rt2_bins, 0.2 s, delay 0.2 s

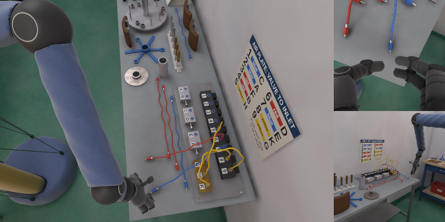R -152 -1005 78, 10 -15 -98, -81 -58 0, 20, tips 0 -22 159, 15 21 160, -15 20 160. Base. Camera -252 -1130 1041, 46 7 -88, 13 -99 -1

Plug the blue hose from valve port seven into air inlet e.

0 128 128 127 129 128 128 221 128 128 128 128 128 128 128 128 128 128 128 128
